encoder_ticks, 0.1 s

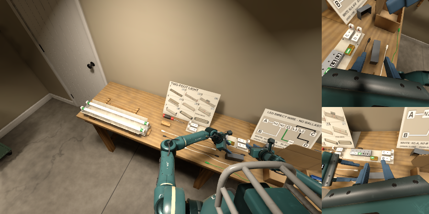R joints 54 72 -61 134 -144 68 62, 474 -263 215, 74 4 -67, 7 -100 2, 34. L joints 71 7 -87 68 -71 47 -51, 487 -162 128, -8 -75 -65, -99 10 1, 52. Torso joints 489. Base. Camera -1 253 1050, 65 7 -76, 13 -99 1
2657,2862,1351,3570,411,2819,2757,34,2854,2126,1063,2818,1235,2579,1467,52,489,0,0,2048

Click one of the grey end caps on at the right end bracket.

2657,2862,1351,3569,412,2819,2757,34,2854,2126,1064,2817,1236,2579,1466,52,489,-3,-16,2051
